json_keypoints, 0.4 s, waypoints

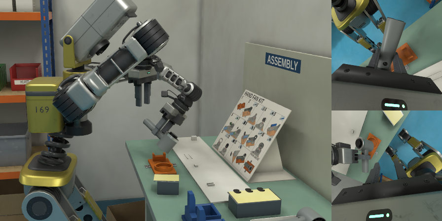R 260 35 286, 0 1 -100, -59 -81 -1, 40. L 320 138 139, -63 -5 -78, 53 70 -48, 35. Base. Camera 238 -1469 604, 7 97 -23, 100 -7 1
{"right": {"points": [260.0, 33.5, 406.5, 277.4, 59.0, 286.7, 242.1, 10.7, 286.2]}, "left": {"points": [395.1, 143.6, 232.2, 334.3, 157.2, 126.1, 305.0, 119.0, 152.1]}, "base": [0.0, 0.0, 0.000]}

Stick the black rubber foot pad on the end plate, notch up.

{"right": {"points": [259.8, 33.6, 406.5, 277.2, 59.1, 286.7, 242.0, 10.8, 286.3]}, "left": {"points": [364.0, 140.9, 217.7, 344.4, 155.2, 98.0, 305.9, 135.8, 110.4]}}
